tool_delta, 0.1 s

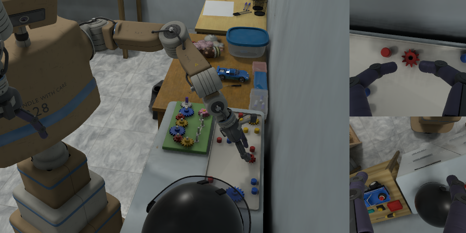R -326 499 545, 0 100 0, 56 0 83, 126, tips 0 -74 146, 0 74 147. L 240 822 896, 52 85 -1, -3 1 -100, 31, tips 0 24 130, 0 -23 131. Base. Camera 856, 0 60 80, 100 0 0

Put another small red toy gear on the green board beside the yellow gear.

R500500500 L508505513501502496501t500500500i500500500 B500500500
